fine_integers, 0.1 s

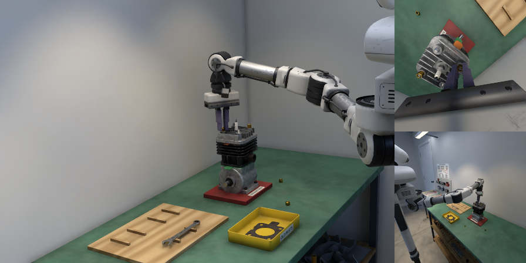R 839 -253 250, 1 0 -100, 61 79 0, 12. Base. Camera -61 1241 680, 54 -80 -25, -84 -55 -6
83881,-25315,24955,10067,29697,18,1204,0,0,0

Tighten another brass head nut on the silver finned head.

83864,-25338,24953,16923,26436,39,5,1,-1,-1
